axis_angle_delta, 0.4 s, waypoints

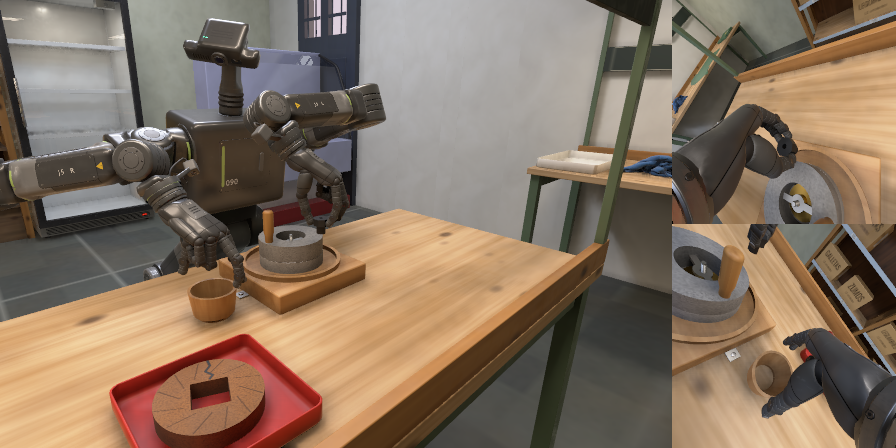R 429 -281 82, 0 0 -100, 89 46 0, 96, tips 15 -11 123, 24 105 125, 6 106 126, -10 41 66, -21 39 60. L 490 -73 153, 1 -1 -100, -77 -63 0, 23, tips 15 -27 124, 24 -64 125, 6 -66 125, -10 -41 57, -22 -42 51. Base. Camera 1059 -586 394, -68 66 -31, 70 72 1

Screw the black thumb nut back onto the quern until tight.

right position: 0.0 0.0 0.0; thumb: 0.0 0.0 0.0; index: 0.0 0.0 0.0; middle: 0.0 0.0 0.0; ring: 0.0 0.0 0.0; little: 0.0 0.0 0.0
left position: -7.6 -0.8 0.0; rotation: 0.04 0.06 1.00 2.0; gripper: 0.8; thumb: 0.1 -1.5 -0.4; index: -0.1 0.8 -0.3; middle: 0.0 0.6 -0.2; ring: 0.0 -0.1 -0.1; little: 0.0 0.0 0.0
base: 0.0 0.0 0.0
